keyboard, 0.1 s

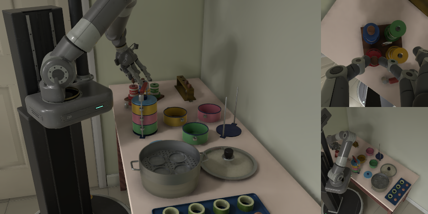R -150 577 1601, 24 94 26, 73 0 -68, 16, tips 0 -21 175, 30 95 176, 0 18 177, -30 100 175. Base. Camera 707, 0 43 91, 100 1 0

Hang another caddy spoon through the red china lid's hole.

> f8 x15
